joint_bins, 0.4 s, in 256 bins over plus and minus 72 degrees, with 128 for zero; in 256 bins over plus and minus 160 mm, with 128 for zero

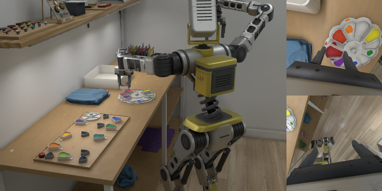R joints -7 128 31 106 -48 97 -149, 341 -317 1154, 0 0 -100, 0 -100 0, 110. L joints 82 16 -86 42 84 -85 -21, 606 175 854, 0 0 -100, -73 -68 0, 55. Torso joints 374. Base. Camera -1305 1032 1588, 83 -43 -36, -47 -88 -2

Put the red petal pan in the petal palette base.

128 128 128 128 128 128 128 255 128 128 128 128 128 128 128 116 128 128 128 128
